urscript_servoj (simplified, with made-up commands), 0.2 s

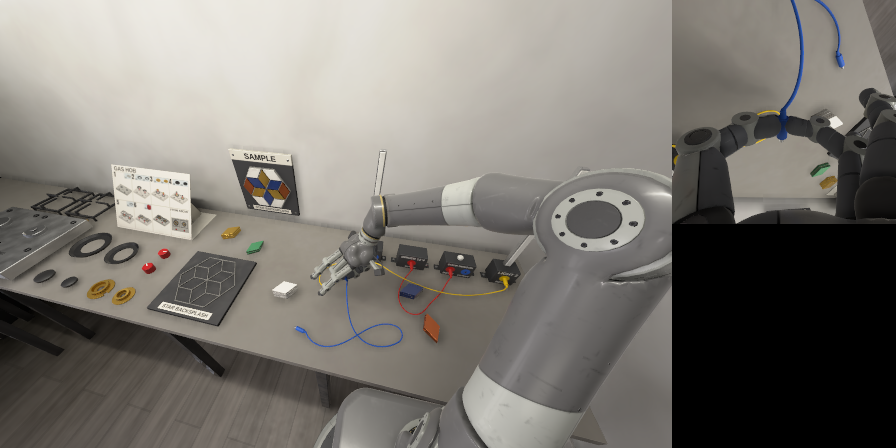R joints 32 27 58 117 -16 58 -119, 452 231 129, -17 34 -93, -58 73 37, 4, tips 0 -16 156, 30 94 176, 0 11 159, -30 95 176. Torso joints 756. Base. Camera 22 173 752, 73 14 -66, 19 -98 0
servoj([0.5517, 0.4659, 1.0179, 2.0334, -0.2786, 1.0209, -2.0777])
rq_move(249)
set_thumb([0.000, -0.016, 0.156])
set_index([0.030, 0.094, 0.176])
set_middle([0.000, 0.011, 0.159])
set_ring([-0.030, 0.095, 0.176])
set_torso([0.756])
set_base([0.000, 0.000, 0.0000])

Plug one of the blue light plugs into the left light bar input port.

servoj([0.6402, 0.5155, 0.9641, 1.9839, -0.2014, 0.9912, -2.0265])
rq_move(255)
set_thumb([0.000, 0.005, 0.142])
set_middle([0.000, -0.023, 0.132])
set_base([0.000, 0.000, 0.0002])
